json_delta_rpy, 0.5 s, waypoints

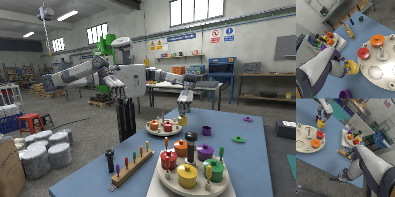R 499 -220 238, 0 0 -100, 91 42 0, 47, tips 15 4 124, 15 89 125, 6 43 74, -10 40 66, -22 39 60. L 627 93 134, 1 0 -100, -50 87 -1, 4, tips 15 -32 124, 16 -57 126, 6 -45 63, -10 -42 56, -22 -42 51. Base. Camera 1217 -420 416, -87 44 -23, 47 88 -5

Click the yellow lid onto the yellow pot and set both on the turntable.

{"right": {"position": {"x": 0.0, "y": 0.1, "z": -0.4}, "rotation": {"roll": -0.1, "pitch": 0.0, "yaw": 0.0}, "thumb": {"thumb_x": 0.0, "thumb_y": 0.1, "thumb_z": 0.0}, "index": {"index_x": 0.0, "index_y": -0.3, "index_z": 0.0}, "middle": {"middle_x": -0.2, "middle_y": 0.1, "middle_z": -0.3}, "ring": {"ring_x": 0.0, "ring_y": 0.1, "ring_z": 0.0}, "little": {"little_x": 0.3, "little_y": 0.0, "little_z": 0.0}}, "left": {"position": {"x": -74.9, "y": 8.7, "z": -20.1}, "rotation": {"roll": -0.1, "pitch": 0.4, "yaw": -0.1}, "grip": 0.00, "thumb": {"thumb_x": 1.3, "thumb_y": -13.6, "thumb_z": -3.8}, "index": {"index_x": 2.0, "index_y": 13.1, "index_z": -4.9}, "middle": {"middle_x": -0.1, "middle_y": 0.6, "middle_z": 0.5}, "ring": {"ring_x": -0.5, "ring_y": 0.5, "ring_z": 0.7}, "little": {"little_x": 0.4, "little_y": 0.0, "little_z": -0.1}}}
